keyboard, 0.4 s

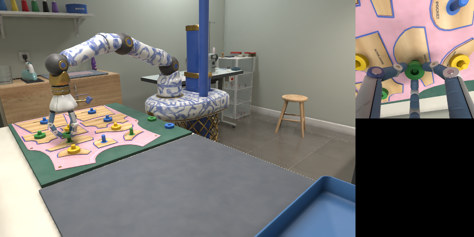R -424 329 858, -2 100 0, -7 0 -100, 35, tips 0 -26 146, 22 13 146, -22 13 146. Base. Camera 386, -1 32 95, 100 3 0

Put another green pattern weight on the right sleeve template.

> f18 w1 x14 thumb 0 -11 4 index 13 7 6 middle -14 8 7
